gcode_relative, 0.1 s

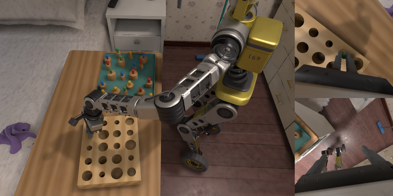R 379 -270 250, 0 0 -100, 0 -100 0, 110. L 440 604 78, 17 26 -95, 83 -55 0, 14. Base. Camera 13 878 923, 28 -53 -80, -89 -46 -1

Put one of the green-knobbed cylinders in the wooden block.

T2 G91 G1 X-0.1 Y0.1 Z-0.6 A0.0 B0.0 C0.0 S0.0
